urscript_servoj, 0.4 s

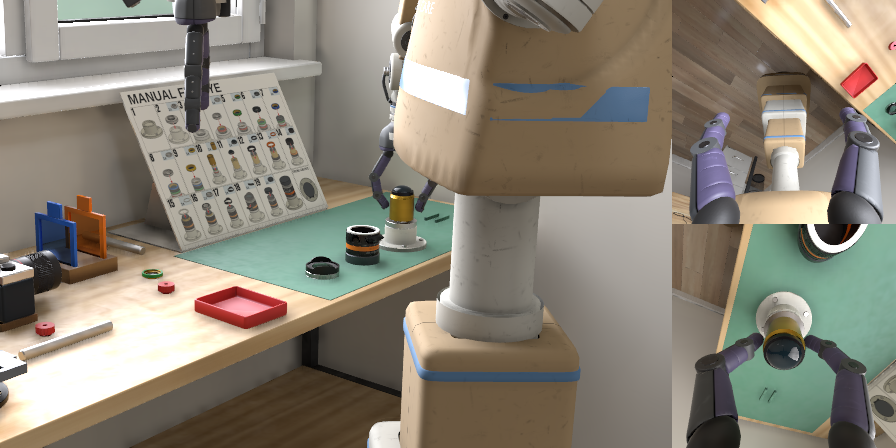R joints 11 104 -95 88 -5 16 105, 29 -673 79, 0 0 -100, 95 -31 0, 47, tips 0 -32 146, 0 32 146. L joints 124 -13 -104 78 -74 36 -87, 347 -13 351, 0 0 -100, 0 -100 0, 126, tips 0 75 146, 0 -74 147. Torso joints 574. Base. Camera 260 1179 546, -6 -96 -26, -100 5 3
servoj([0.1843, 1.8124, -1.6613, 1.5341, -0.0855, 0.2728, 1.8382]) # right
rq_move(159) # right
set_thumb([0.000, -0.032, 0.146]) # right
set_index([0.000, 0.032, 0.146]) # right
servoj([2.1558, -0.2336, -1.8232, 1.3677, -1.2958, 0.6261, -1.5238]) # left
rq_move(0) # left
set_thumb([0.000, 0.075, 0.146]) # left
set_index([0.000, -0.074, 0.147]) # left
set_torso([0.574])
set_base([0.000, 0.000, 0.0000])

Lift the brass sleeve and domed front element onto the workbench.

servoj([0.2652, 1.8192, -1.7063, 1.5381, -0.1250, 0.2706, 2.3271]) # right
rq_move(202) # right
set_thumb([0.000, -0.026, 0.146]) # right
set_index([0.000, 0.027, 0.146]) # right
